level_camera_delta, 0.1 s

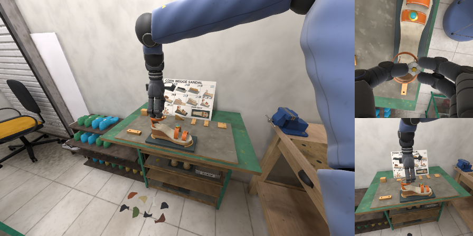R -93 285 531, 0 100 1, -19 1 -98, 15, tips 0 -21 158, 15 16 160, -15 17 160. Base. Head -9 30. Camera 473, 0 50 87, 100 0 0

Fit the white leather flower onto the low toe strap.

R560507488499500499485t500502499i500499500m500498499 B500500500 E501501
